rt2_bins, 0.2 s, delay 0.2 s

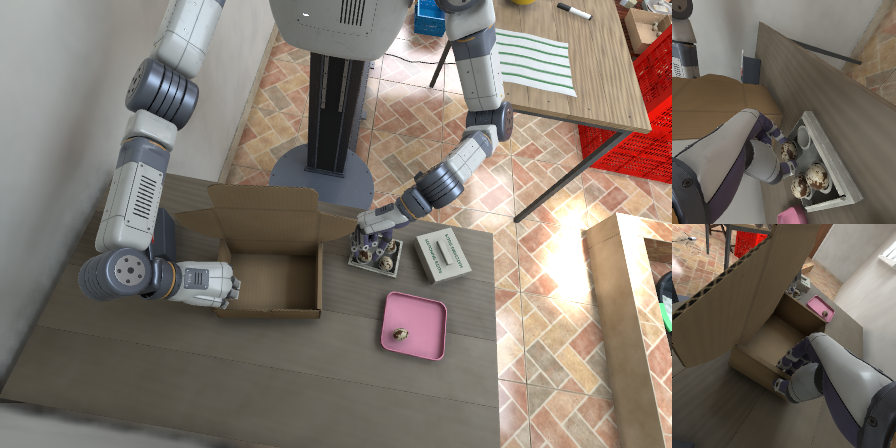R 643 -123 871, -13 -3 -99, -23 97 0, 4, tips 16 34 125, 23 53 126, 3 53 126, -13 54 120, -26 50 109. L 512 159 833, 60 -1 -80, 3 100 0, 15, tips 15 -26 125, 15 -67 126, 6 -45 63, -11 -42 56, -22 -42 51. Base. Camera 819 74 1583, -44 1 -90, -16 98 9

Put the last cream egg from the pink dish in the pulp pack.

0 128 128 128 128 128 128 255 128 128 128 128 128 128 128 128 128 128 128 128 128 128 128 128 128 129 128 128 128 217 126 137 130 127 119 130 128 128 128 128 128 128 128 128 128 128 128 128
